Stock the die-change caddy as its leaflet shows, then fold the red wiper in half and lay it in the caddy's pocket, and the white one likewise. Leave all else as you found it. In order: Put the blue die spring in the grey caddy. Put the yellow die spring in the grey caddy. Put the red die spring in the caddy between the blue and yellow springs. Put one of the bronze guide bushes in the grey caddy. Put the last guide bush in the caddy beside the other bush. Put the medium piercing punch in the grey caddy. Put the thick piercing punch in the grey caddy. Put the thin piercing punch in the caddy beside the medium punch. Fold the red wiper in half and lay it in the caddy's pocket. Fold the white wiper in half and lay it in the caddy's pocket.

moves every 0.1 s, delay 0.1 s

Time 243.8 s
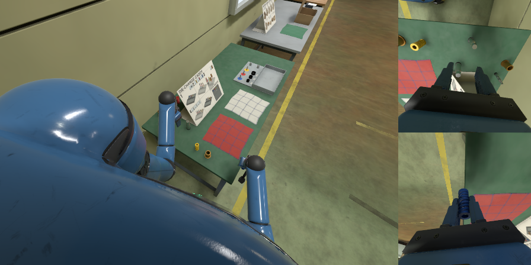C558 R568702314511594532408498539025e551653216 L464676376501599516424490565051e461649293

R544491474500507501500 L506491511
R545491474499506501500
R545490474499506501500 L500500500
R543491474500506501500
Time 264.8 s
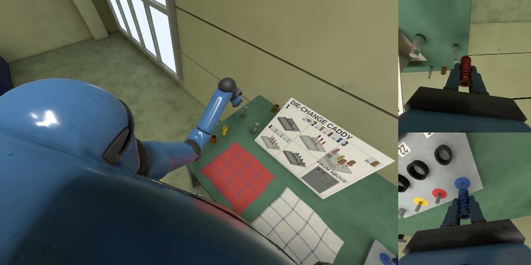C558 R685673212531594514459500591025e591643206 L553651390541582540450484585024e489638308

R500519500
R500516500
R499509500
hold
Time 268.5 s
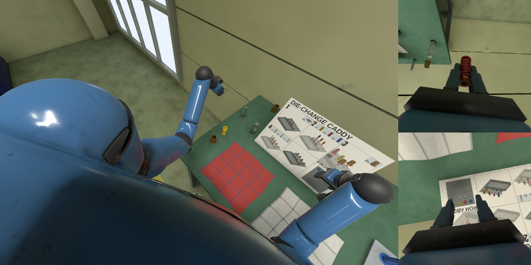C558 R626652282529591531434495575051e565651222 L531645407544578544443487581024e480637315

R465503540500495502500
R466505541500495502500
R467506541500495501500
R467507541500494501500
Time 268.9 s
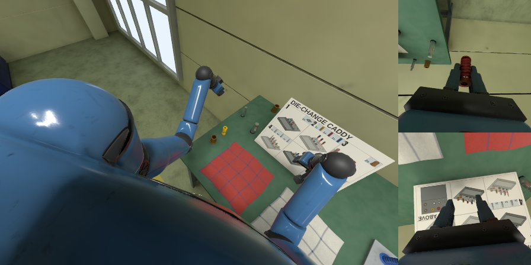C558 R611654300524591533429493570051e563650227 L531645407544578544443487581024e479637315

R467508541499494501500
R468508542499495501500
R467508541499495501500
R467508540499494500500
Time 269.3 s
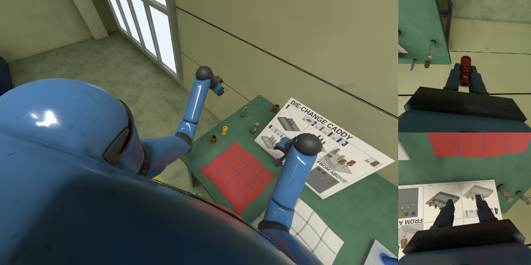C558 R596657319520592533424494564051e561647237 L531645407544578544443487581024e480637315

R466507539499494500500
R464507538499494500500
R462506537499494500500
R461506535499493499500
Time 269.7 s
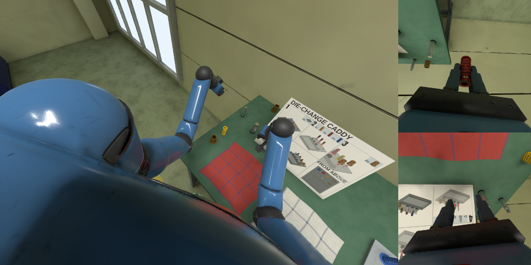C558 R581661336518593533418495558051e558643247 L531645407544578544443487581024e479637315

R459506533499493499500
R458505531499493500500
R456504528499492500500
R455503526499492499500
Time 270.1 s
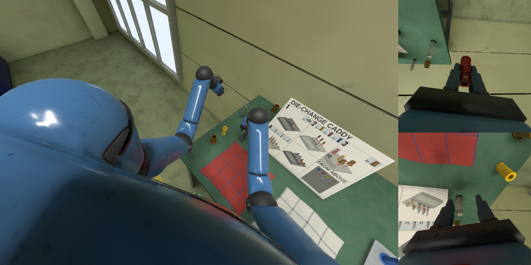C558 R563664351515593532413497549051e552637257 L531645407544578544443487581024e479637315

R455502524499492499500
R457502521499493500500
R468506514500495500500
R481509508500497500500
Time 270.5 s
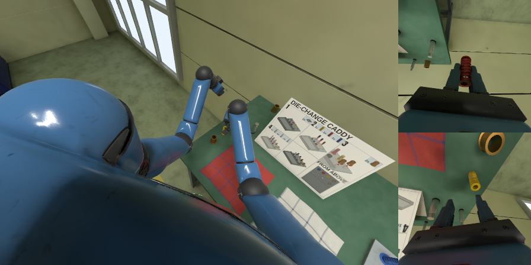C558 R544665362513594532408500539051e544630266 L531645407544578544443487581024e480637315

R492506503500498500500
hold
hold
hold
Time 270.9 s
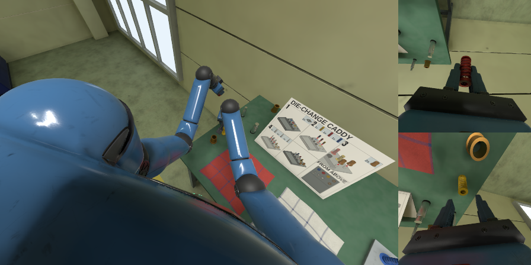C558 R538668364512594532407500536051e542629268 L531645407545578544443487581024e479637315

R500500500
hold
hold
L501500499
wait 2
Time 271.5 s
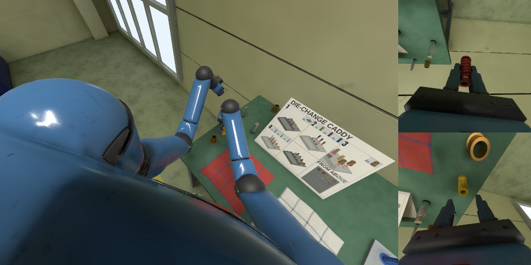C558 R539668364512594532407500536051e542629268 L531645407545578544443487581024e480637315

hold
R500511499
R500523499
R500529499
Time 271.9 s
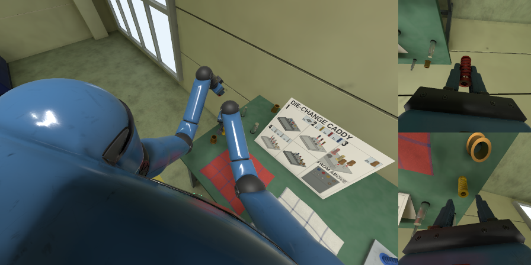C558 R539671364512594532407500536051e542629267 L531645407545578544443487581024e480637315

R500529499
R500525499
R500518499
R499509500
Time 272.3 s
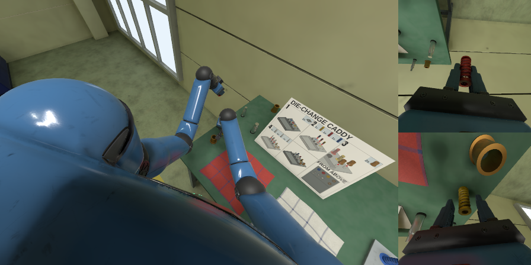C558 R539683364512594532407500536051e542630266 L531645407544578544443487581024e480637315

hold
R500499500
R500499499500500500460
R500500499500500500460
R500500500500500500460
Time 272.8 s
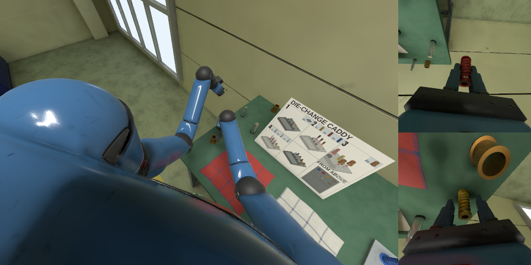C558 R538684364512594532407500536051e542631266 L531645407545578544443487581024e480637315

hold
R500499500500500500460
hold
hold
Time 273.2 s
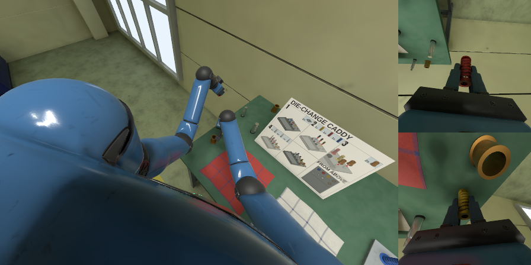C558 R539685364512594532407500536024e542630266 L531645407545578544443487581024e480637315

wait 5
R501485500
R503470501501500500500
R509460508503501500500
R516457514505503500500
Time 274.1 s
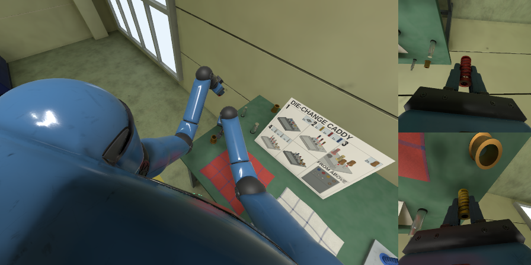C558 R540676364512594533407499536024e542630266 L531645407545578544443487581024e480637315

R523456520507504500500
R528456523509504500500 L500499500
R530457522509503500500
R532457519509504500500
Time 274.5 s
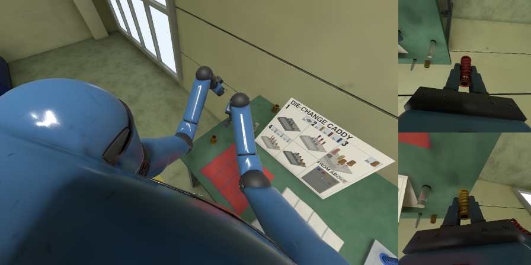C558 R550657373514589543409495541024e546626271 L531645407545578544443487581024e480637315

R534458516508504500500
R536459514508504499500
R539460511508505499500
R541462509507505499500
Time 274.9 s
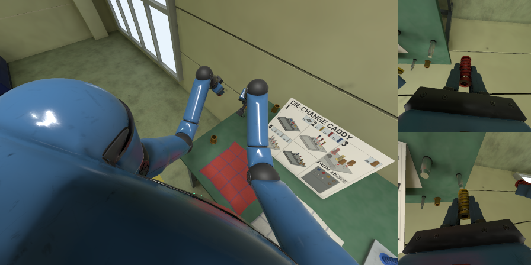C558 R566639380518583552411490545024e552621275 L531645407545578544443487581024e480637315

R542463506506505499500
R544465502506505498500
R546467499506505498500
R547470496505506498500
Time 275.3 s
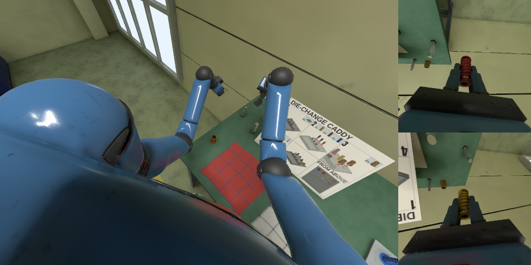C558 R585624382523578558415488551024e560617278 L531645407545578544443487581024e480637315

R549472493504506498500
R550476491503506498500
R551479488503506499500
R547483486502506499500
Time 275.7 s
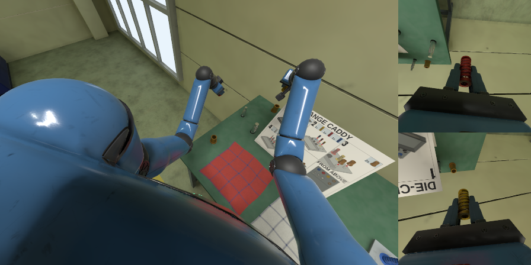C558 R606612379531574560419486557024e569613279 L531645407545578544443487581024e480637315

R529490490501504499500
R509495496
hold
hold
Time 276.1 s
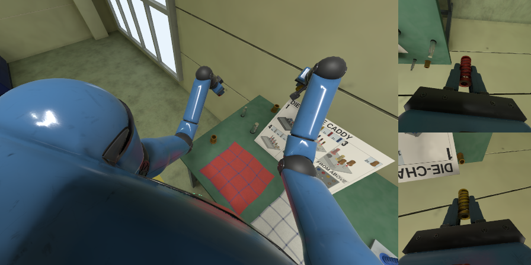C558 R617609376534573560422486561024e575611279 L531645407544578544443487581024e479637315

hold
hold
R522495491500503499500
R543491481501505499500
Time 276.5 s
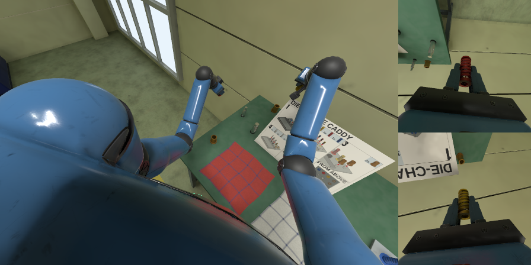C558 R618609376534573560422487561024e575611279 L531645407545578544443487581024e480637315

R552491476501506499500
R551495473499507499500
R549497471499507499500
R547500470498507500500
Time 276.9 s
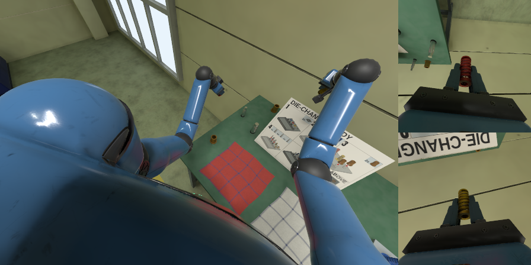C558 R640606365541572556428488569024e584610275 L531645407544578544443487581024e479637315

R546503468498507500500
R545504467498507500500
R543507465498506501500
R541508463497506501500
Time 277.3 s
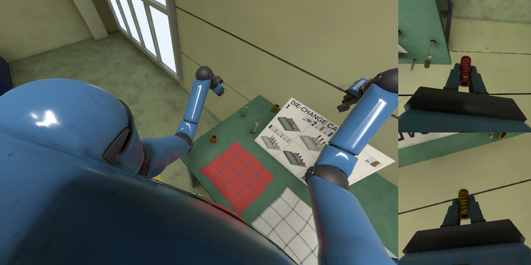C558 R660607351546574549436489576024e594610270 L531645407545578544443487581024e480637315

R540510461497507501500
R538511460497507501500
R536513459497506502500
R534513458496506502500
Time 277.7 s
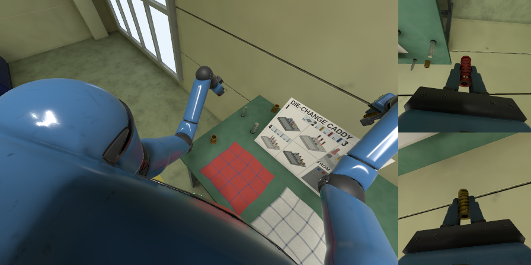C558 R677612334549577541444492582024e602612262 L531645407545578544443487581024e479637315

R532514457496507502500
R530516456497507503500
R529517455497506503500
R527517454497506503500
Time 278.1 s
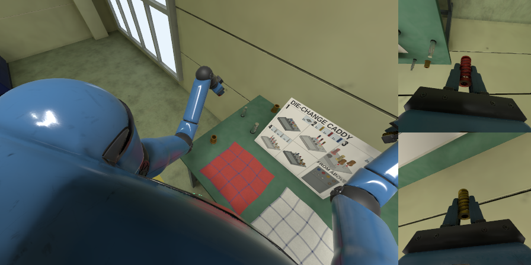C558 R691619314549581533452494588024e608613254 L531645407545578544443487581024e479637315

R525517453497507503500
R523517452497507503500
R521517451497506503500
R519518451497506504500
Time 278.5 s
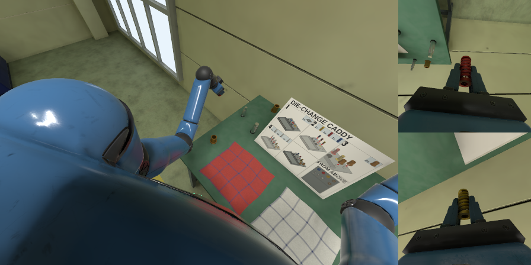C558 R702627294548584524461496592024e613615245 L531645407545578544443487581024e479637315

R517519450497506504500
R516518450498507503500
R514518449498507503500
R512518448498506504500
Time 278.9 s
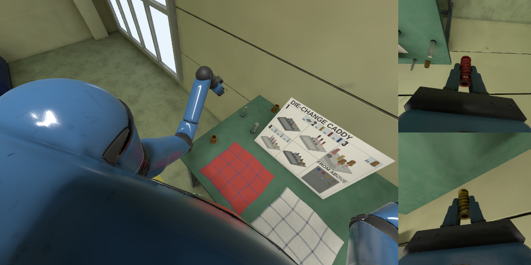C558 R710636272545588517471497596024e616618235 L531645407545578544443487581024e479637315

R510518448498506504500
R509517448498507504500
R507517447498507504500
R505517447499507503500
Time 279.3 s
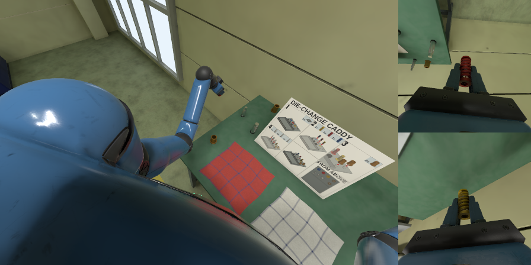C558 R714644249541591510480498598024e618620225 L531645407545578544443487581024e479637315

R503516447499507503500
R502515447499506503500
R501514446499506503500
R499514446499507503500
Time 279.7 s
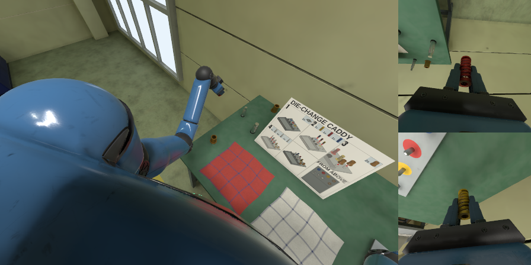C558 R715651226537593505490499599024e618622215 L531645407545578544443487581024e479637315

R497513446499507503500
R496512446499507502500
R495510446499507501500
R494510446499507501500
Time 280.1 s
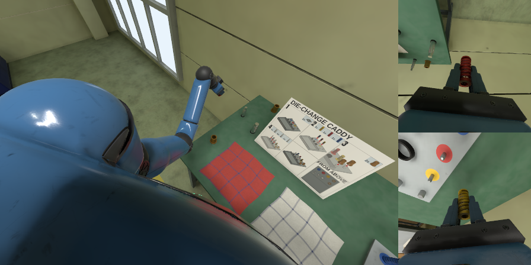C558 R714657202534594500500499600024e617623205 L531645407545578544443487581024e479637315

R494510450499507501500
R494512458500507501500
R496517473500504501500
R498520486
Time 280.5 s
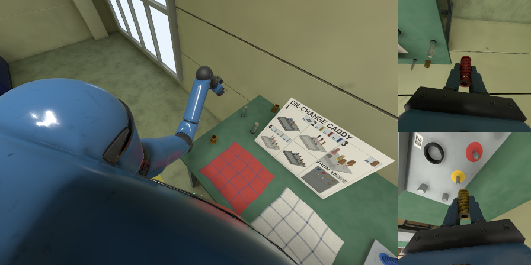C558 R711663182532595497510500599024e616624197 L531645407545578544443487581024e480637316

R499516496
R499510499
R500505500
R500501500
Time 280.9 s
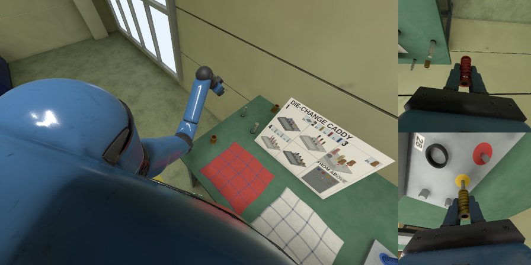C558 R711669180532595497511500599024e614625195 L531645407544578544443487581024e479637315

hold
hold
R500503500
R500506501
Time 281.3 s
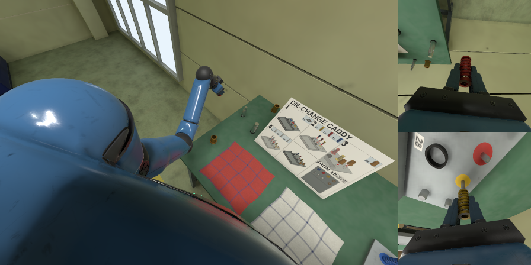C558 R711670180532595497511500599024e614625195 L531645407544578544443487581024e479637315

R499508501
R499509500
R500514500
R500518500
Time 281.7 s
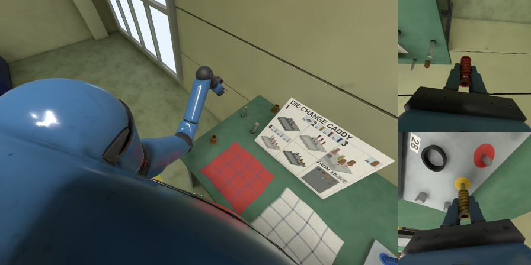C558 R711674180532595497511500599024e614626195 L531645407544578544443487581024e479637315

R500519500
R500516500
R499508500
hold
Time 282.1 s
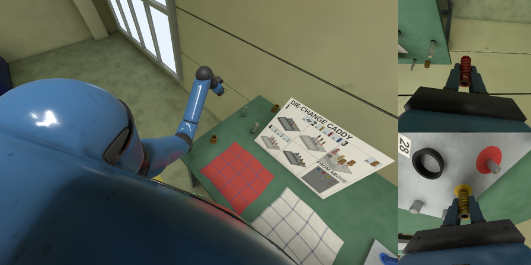C558 R711681180532595497511500599024e614626196 L531645407544578544443487581024e479637315

hold
R500499499
hold
R500500500500500500523
hold
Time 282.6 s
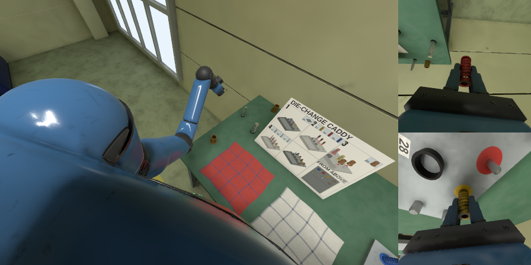C558 R711682180532595497511500599024e614626195 L531645407544578544443487581024e479637315

hold
hold
hold
hold
hold
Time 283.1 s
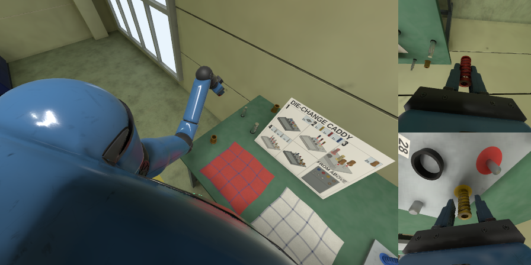C558 R711682180532595497511500599047e614626195 L531645407544578544443487581024e480637315

hold
hold
hold
R499499499
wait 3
R500486500 L493499501500500499500
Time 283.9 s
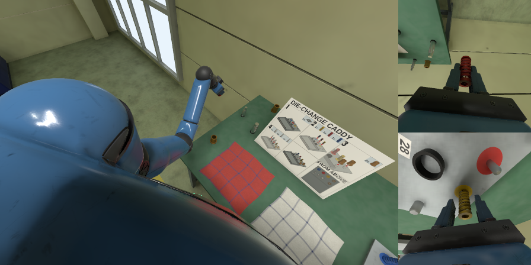C558 R711681180532595497511500599047e613626195 L531645407544578544443487581024e480637315

R500471500500500500513 L486499502501501498500
R501461502 L483499503
R502460508500499500500 L485499503500501499500
R507467524500496498500 L492499502500501499500
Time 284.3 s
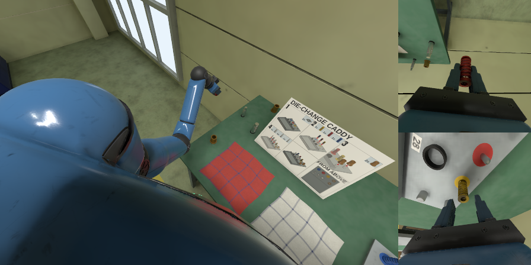C558 R711669181532595497510500599047e614626196 L526645408547577544443488582024e477638315

R513476540501493497500
R515480549501491496500
R514481551500491495500
R511480552500492495500
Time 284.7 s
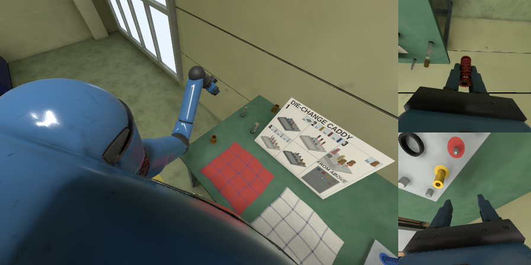C558 R717658198537593501499499600060e617623201 L525645408547577543444488582024e476638315

R508479552501492496500
R506480552501491496500
R504482552501491496500 L499499500
R503482553502491496500
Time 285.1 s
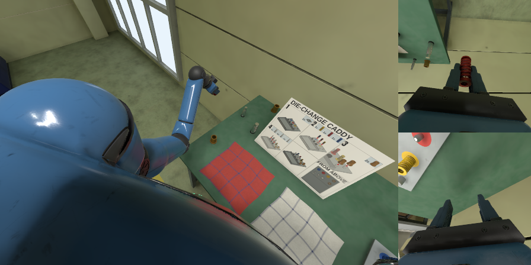C558 R720649221543590506487499599060e619621211 L525645408547577543444488582024e476638315

R501481553502491496500
R498481553502492496500
R495482552502492496500
R493482552502491496500
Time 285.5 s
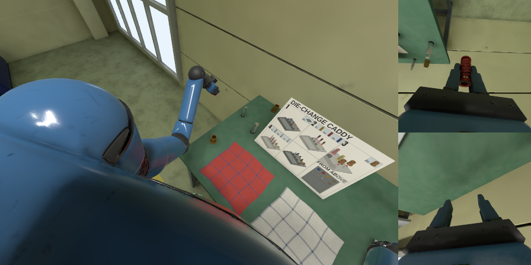C558 R720641245547587514474498597060e620619220 L525645408547577543444488582024e476638315

R491482553501491496500
R489482552502492496500
R487483552502492497500
R485484551502491497500
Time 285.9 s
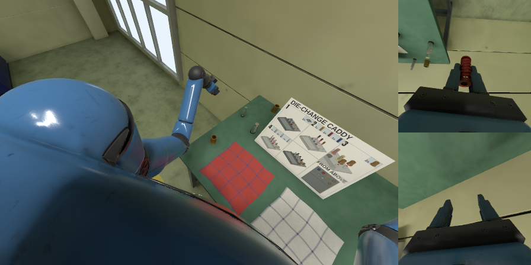C558 R716634268549584523462498592060e619617229 L525645408547577543444488582024e476638315

R483484551502491497500
R480484550502491497500
R478484549502492497500
R476485549502492498500
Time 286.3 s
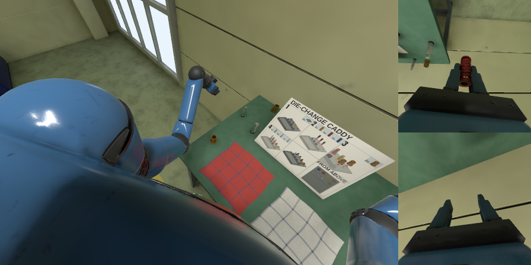C558 R708627290549581531449498586060e616615239 L525644408547577543444488582024e476638315

R474486548502491498500
R472486547503491498500
R471486546503491498500
R469487545502491498500
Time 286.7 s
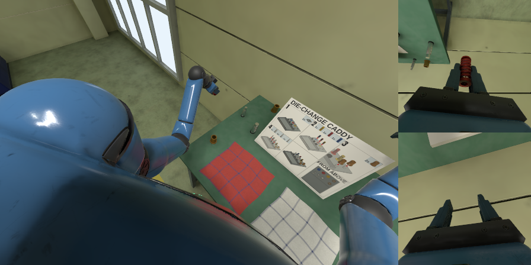C558 R697621312547578540439497579060e612614248 L525645408547577543444488582024e476638315

R467488543502491498500
R465489542502492498500
R463489541502492499500
R461490540502491499500
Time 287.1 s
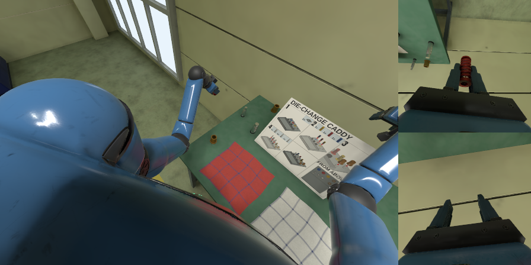C558 R682616331544576548429497570060e607613256 L525645408547577543444488582024e476638315

R460491538502491499500
R458493536502491499500
R457493535502491499500
R455494533501491499500
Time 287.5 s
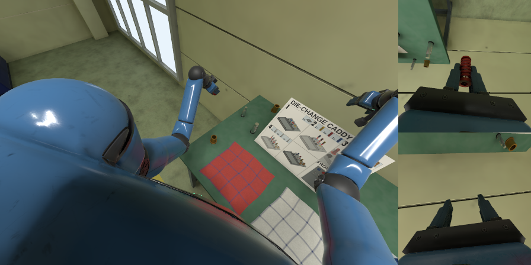C558 R664612348538574556420496560060e600613263 L525645408547577543444488582024e476638315

R454494532501492500500
R452496530501492500500
R451497528501491500500
R450499525501491500500
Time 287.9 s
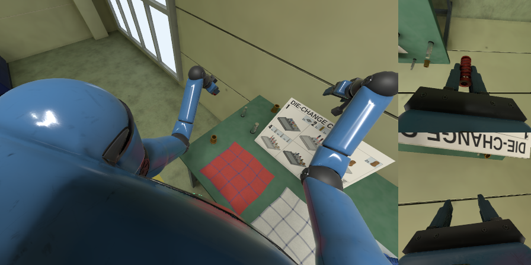C558 R644610362531573561413496549060e591613270 L525645408547577543444488582024e476638315

R449500524501491500500
R448501522501491500500
R452502518500492501500
R470502510500495501500
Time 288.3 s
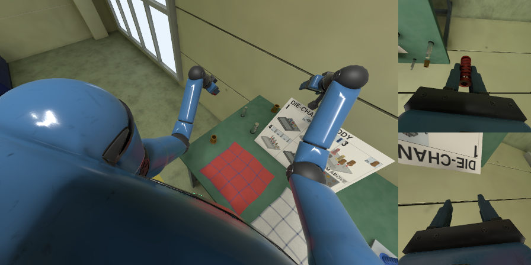C558 R622611372523572565407496537060e582614274 L525645408547577543444488582024e476638315

R490500503
hold
hold
hold
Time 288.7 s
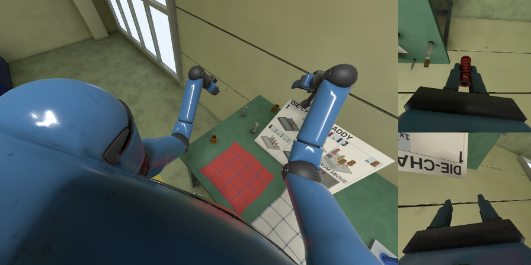C558 R617611374521572566406495535060e579614275 L525644408547577543444488582024e476638315

hold
hold
R500499500
hold
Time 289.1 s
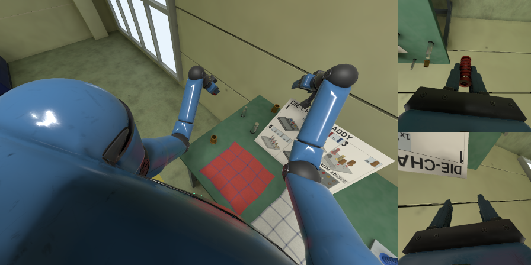C558 R617611374521572566406495535060e579614275 L525645408547577543444488582024e476638315

hold
hold
R477503506499496500500
R454506512499493500500
R444508513499492500500
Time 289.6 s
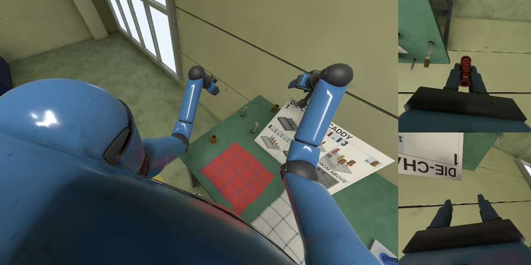C558 R610612376518573566405495531060e577614276 L524644408547577543444488582024e475638316

R444510510498492500500
R445513507498492500500
R446514504498492501500
R447517501497492501500
